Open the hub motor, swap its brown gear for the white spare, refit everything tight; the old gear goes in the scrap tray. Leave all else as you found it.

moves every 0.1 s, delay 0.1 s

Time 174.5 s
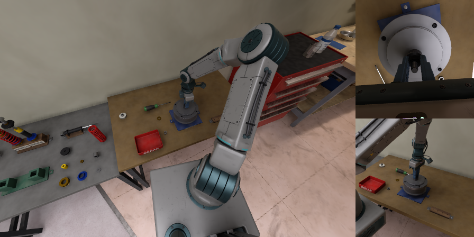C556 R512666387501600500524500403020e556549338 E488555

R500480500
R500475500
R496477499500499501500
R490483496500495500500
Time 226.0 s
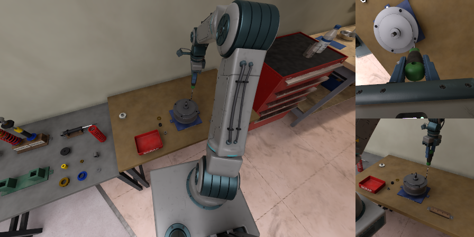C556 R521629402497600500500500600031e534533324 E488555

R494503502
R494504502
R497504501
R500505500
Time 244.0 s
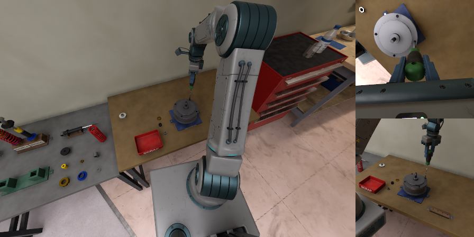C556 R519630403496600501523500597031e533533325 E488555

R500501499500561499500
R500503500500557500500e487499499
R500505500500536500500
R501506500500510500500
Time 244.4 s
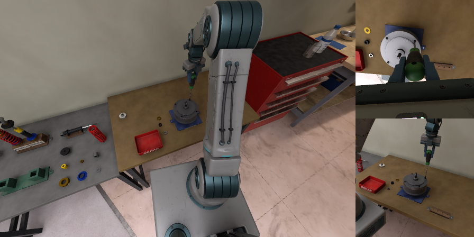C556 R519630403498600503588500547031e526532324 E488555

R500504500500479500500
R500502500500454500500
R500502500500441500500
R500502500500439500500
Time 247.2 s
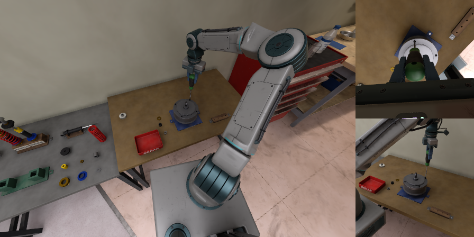C556 R520631403502600504592499461031e569551333 E488555

R500502500500439501500e520524505
R501502500501442501500
R501502500500462501500
hold
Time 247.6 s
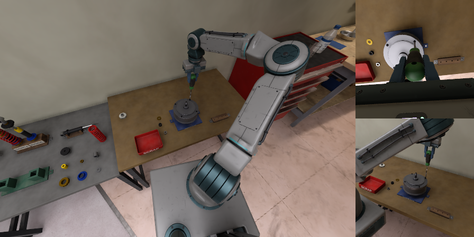C556 R519631404499600504590499543031e576559335 E488555

R501502500500497500500
hold
R501501500500503500500
R501496501499523500500
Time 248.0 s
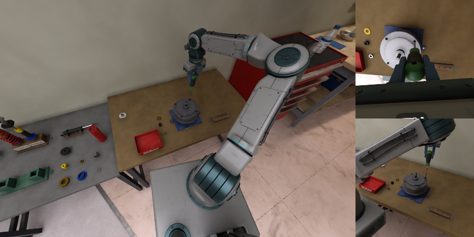C556 R520631404498600504584500555031e577560335 E488555

R500492500499545500500e489483495
R500492499499558500500
R501497499500561499500
R501500500499561499500
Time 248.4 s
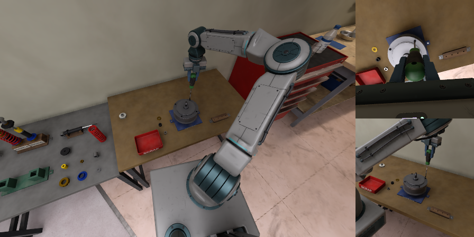C556 R520629403499600504600500504031e574555333 E488555

R499500500499560500500e481484496
R499500499500560500500
R500500499500560499500
R499499499499560499500e480487498
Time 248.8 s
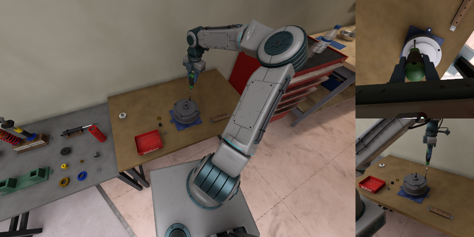C556 R520629403502600502568500427031e565547331 E488555

R499499500499560500500
R500500500500561500500
R500500500500561500500
R499499499499560500500e484493498
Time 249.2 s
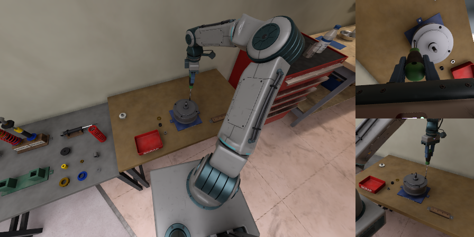C556 R519630403504600500488500401031e556542330 E488555

R499500500499560500500
R499500500499560500500
R499499500500560500500e486494498
R499499500500560500500
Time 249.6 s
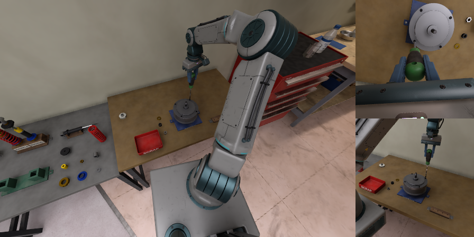C556 R519630403502600497417500445031e549539329 E488555

R500500500500561500500
R500500501499561500500
R500500500499560500500e488495497
R500499500500560500500
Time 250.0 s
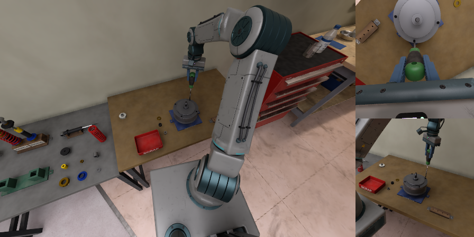C556 R519629403499600497404500528031e543537328 E488555

R500500500500560500500
R500500500499560500500
R500500501499560500500e487496496
R500500500500560499500
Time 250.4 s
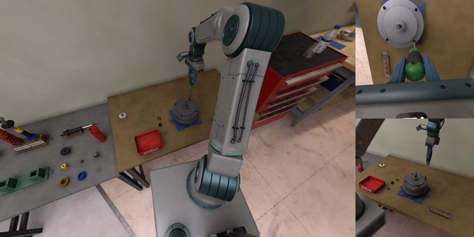C556 R519629403496600499458500591031e538534327 E488555

R500499500500561499500
R500499500500561500500
R500500500500560500500e487497496
R501501499500560500500
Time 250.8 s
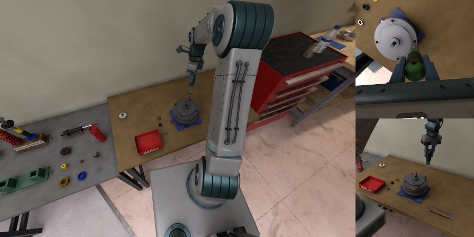C556 R519629403497600502543500590031e531533325 E488555

R501502499500557500500
R500504500500537500500
R500506500500510500500
R501505500500478500500
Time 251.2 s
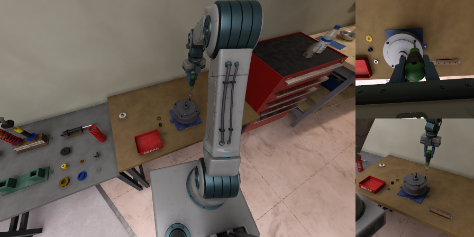C556 R519630403498600504592500538031e526532324 E488555

R500502500500454500500
R500502500500442500500e519503505
R500502500500439500500
R500502500500438501500
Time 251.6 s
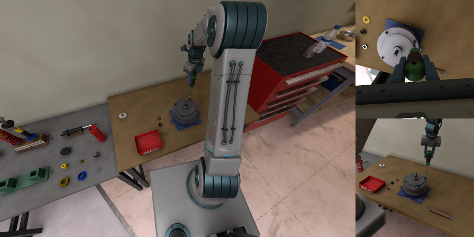C556 R519631403498600503562499578031e530533325 E488555

R500502500500438500500
R499502500500438500500
R500502500500438500500
R500502500500438501500e519507506
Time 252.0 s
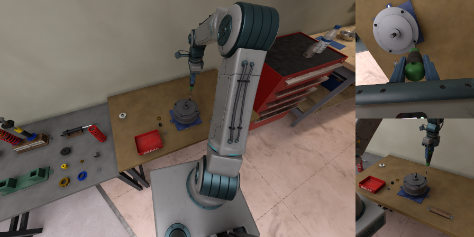C556 R519631403497600500480500598031e536534327 E488555

R500502500500439501500
R500502500500439501500
R500502499500438500500
R500502499501438500500e518507504
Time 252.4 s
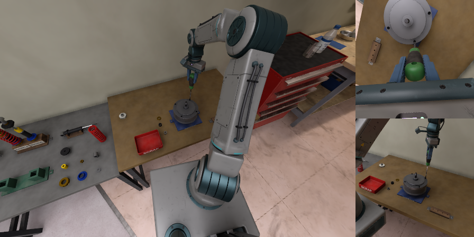C556 R519631403498600497413500549031e542537329 E488555

R500502499500438501500
R502502500500438501500
R501502500500438501500
R501502500500438501500
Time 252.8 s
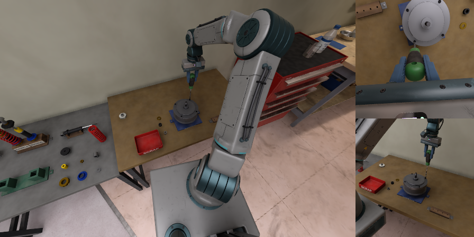C556 R519631403502600497407500464031e549539330 E488555

R501502500500438501500e519509503
R500502500500438501500
R500502500501439501500
R500502500501439501500e522512503
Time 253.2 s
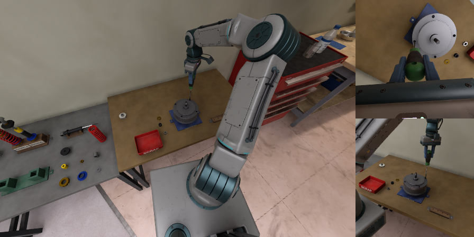C556 R519631403504600499467500406031e555542331 E488555

R501502501500438501500
R501502501500438501500
R501502501500438501500
R500502500501438501500e524518503
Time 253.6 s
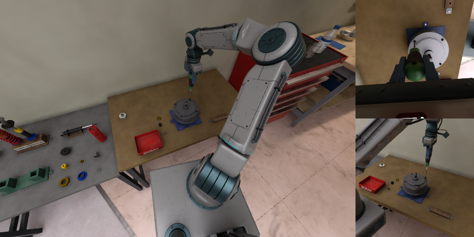C556 R520631403504600502550500414031e563547332 E488555

R500502501501438501500
R501502501500438501500
R501502501500439501500e522523506
R501502501500439501500
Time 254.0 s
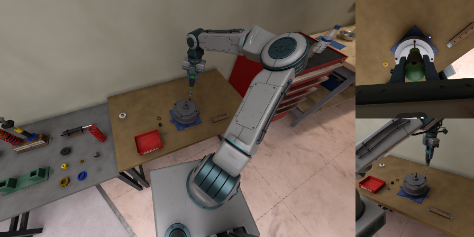C556 R520631403501600504599500483031e571553334 E488555

R501502500500442501500
R501502500500462501500
hold
R500502500500497500500
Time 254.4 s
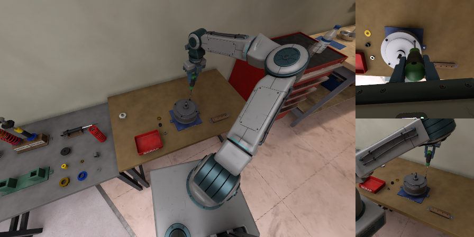C556 R520631404498600503584500554031e578561335 E488555

hold
R500501500500503500500
R501496500500524500500e496493497
R501492500499546500500
